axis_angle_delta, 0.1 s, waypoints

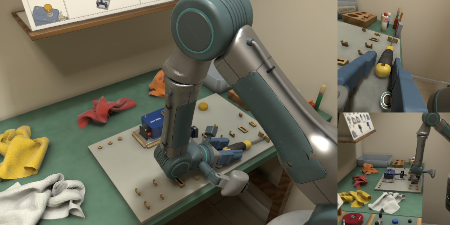R 377 -161 34, -16 -90 -40, -99 17 0, 43. Base. Camera 13 436 695, 59 -53 -60, -66 -75 0

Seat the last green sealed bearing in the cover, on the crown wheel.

position: -0.1 0.1 0.5; rotation: -0.79 -0.39 0.47 0.8
base: -0.1 0.0 0.0
